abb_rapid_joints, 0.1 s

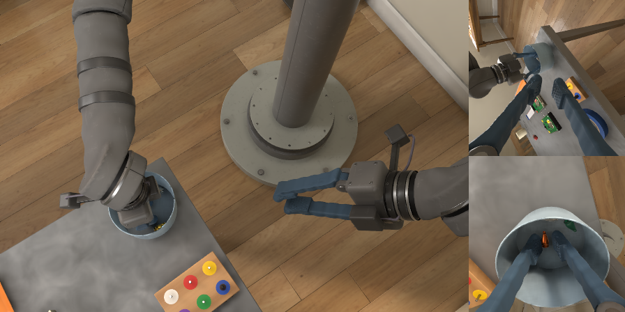R joints 76 -1 -89 42 -129 96 49, 654 -2 18, 0 0 -100, -57 -82 0, 17. L joints 61 72 -66 117 -90 52 -153, 517 209 196, 34 -69 -64, 1 68 -73, 17. Camera 697 232 859, -26 -19 -95, -59 81 1
T_ROB_R: MoveAbsJ [76.1,-0.9,-89.2,41.9,-129.5,96.4,49.0], vmax, fine, tool0;
T_ROB_R: g_MoveTo 16.7;
T_ROB_L: MoveAbsJ [60.6,72.3,-65.7,116.6,-89.8,52.3,-153.1], vmax, fine, tool0;
T_ROB_L: g_MoveTo 17.1;

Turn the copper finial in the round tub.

T_ROB_R: MoveAbsJ [76.4,0.3,-90.1,44.1,-128.6,96.0,42.8], vmax, fine, tool0;
